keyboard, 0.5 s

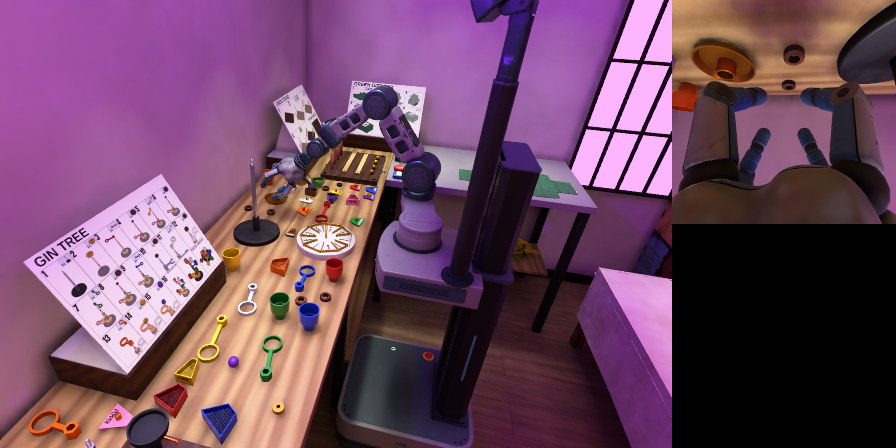R -222 689 1422, -69 71 16, -65 -50 -57, 66, tips 0 -43 157, 42 0 157, 0 42 157, -42 0 157. Base. Camera 802, 2 51 86, 100 -4 0

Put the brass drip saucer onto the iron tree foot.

> d2 f8 w89 x1
